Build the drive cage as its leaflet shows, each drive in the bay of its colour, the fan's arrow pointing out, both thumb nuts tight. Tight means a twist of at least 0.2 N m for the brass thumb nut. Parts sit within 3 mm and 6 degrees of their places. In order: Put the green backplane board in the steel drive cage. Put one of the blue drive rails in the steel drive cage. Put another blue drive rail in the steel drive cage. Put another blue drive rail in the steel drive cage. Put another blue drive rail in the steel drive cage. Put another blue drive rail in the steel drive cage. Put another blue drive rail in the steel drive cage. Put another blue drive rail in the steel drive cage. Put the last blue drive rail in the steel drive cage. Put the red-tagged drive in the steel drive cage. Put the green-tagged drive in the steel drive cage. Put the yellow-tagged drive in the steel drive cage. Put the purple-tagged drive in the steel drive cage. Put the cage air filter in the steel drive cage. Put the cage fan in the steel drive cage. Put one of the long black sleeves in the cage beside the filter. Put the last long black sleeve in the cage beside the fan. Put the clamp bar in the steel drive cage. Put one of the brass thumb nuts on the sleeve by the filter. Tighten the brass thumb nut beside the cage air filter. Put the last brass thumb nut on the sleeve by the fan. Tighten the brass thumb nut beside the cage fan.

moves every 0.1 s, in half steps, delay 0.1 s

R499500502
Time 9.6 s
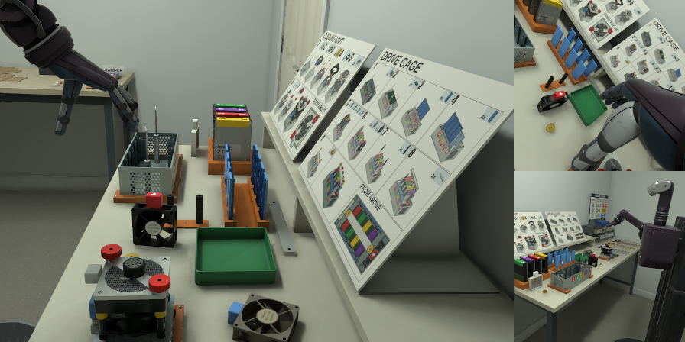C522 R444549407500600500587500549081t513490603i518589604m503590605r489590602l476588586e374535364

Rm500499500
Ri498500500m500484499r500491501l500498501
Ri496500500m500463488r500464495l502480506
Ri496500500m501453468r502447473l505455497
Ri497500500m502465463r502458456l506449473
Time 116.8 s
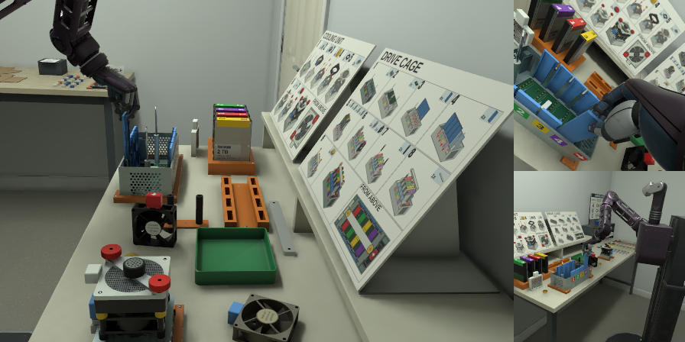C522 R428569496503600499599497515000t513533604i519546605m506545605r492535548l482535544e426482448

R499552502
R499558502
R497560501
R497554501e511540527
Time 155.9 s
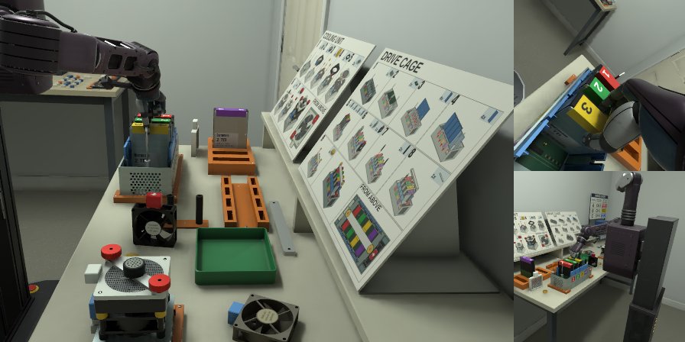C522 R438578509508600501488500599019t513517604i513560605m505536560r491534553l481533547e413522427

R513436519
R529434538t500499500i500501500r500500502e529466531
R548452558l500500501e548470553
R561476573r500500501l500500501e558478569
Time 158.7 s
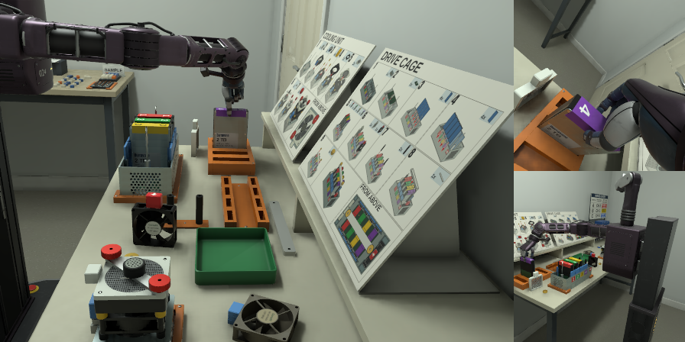C522 R485579563507600501489500599014t513520604i513557605m505536562r491534555l482533550e438529496

Rt500499500i500499499
Rt501512497i502487496m500500499r500500499l500500499
Rt502526491i504475489m500500498r500500497l501500498
Rt504536483i506467482m500500497
R497496501t504535484m500500497l501500498
R497476501t504535484i506467482m500500497r500500498l501500498
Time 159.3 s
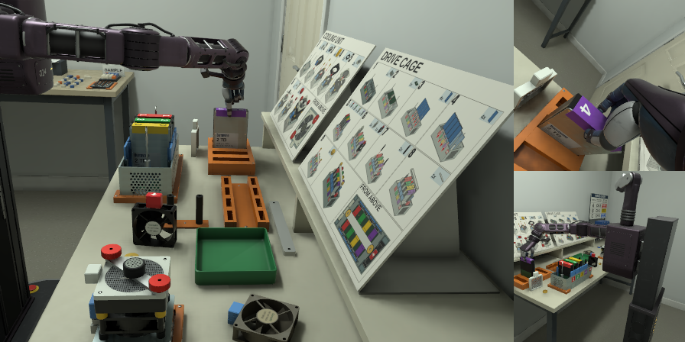C522 R485579563507600501489500599010t513522604i514554605m505536560r491534553l482533548e438529496

R497450501m500500497r500500498
R496416503t504535483r500500498l500500498e500450500
R496392500m500500497r500500498l500500498e500438504
R494378499e497434507
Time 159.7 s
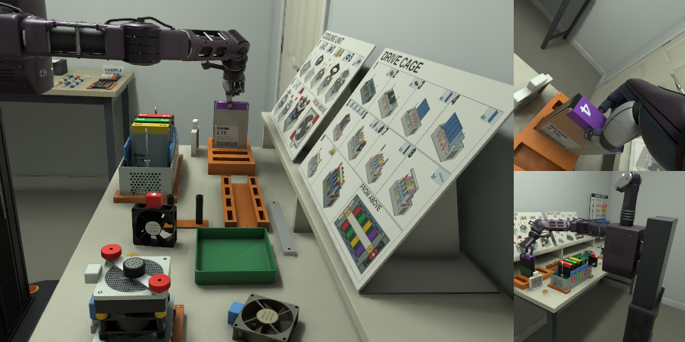C522 R485568564507600501489500599010t513522604i513554605m506536556r492534551l482533546e438521495

R493378497m500500498r500501498l500501498e494438508
R483386483499500502500e492438489
R474392466e492438461
R458414443m500501499r500501498l500501499e492446421
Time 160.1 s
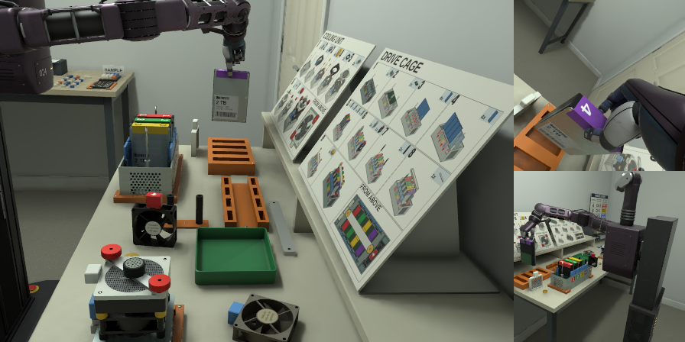C522 R483545561506600501489500599010t513522604i513554605m506536554r492535549l482534544e437509492

R445436424e489462391
R438460411501500503500e484478378
R436478406e476488376
R432492404e470496380
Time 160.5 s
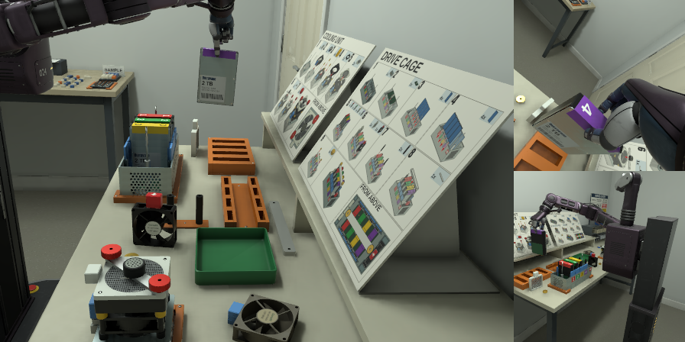C522 R473534546506600501489500599011t513522604i513554605m506537553r492536547l482535543e434503469

R430496403e463502386
R431498406500498504500e457506394
R433498407e452512400
R433496407e445510406
